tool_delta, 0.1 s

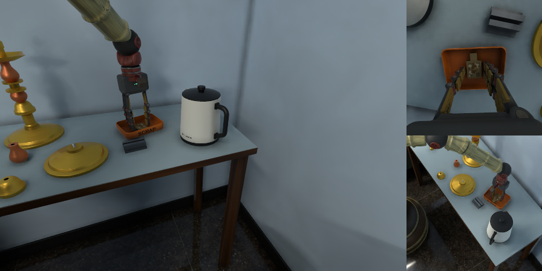R -229 369 711, 4 100 -4, -77 0 -64, 50. Camera 396, 2 51 86, 100 -4 0

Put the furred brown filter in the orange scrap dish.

R501500487
